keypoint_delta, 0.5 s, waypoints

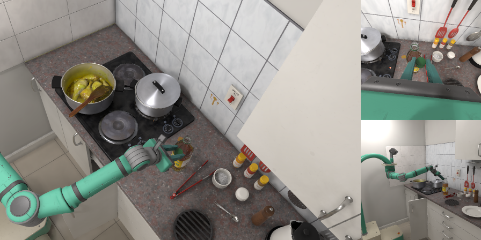R 190 1218 610, 62 64 45, 59 0 -81, 35. Camera 2394, 14 84 53, 99 -16 0

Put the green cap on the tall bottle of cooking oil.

R537456552493501501487501521
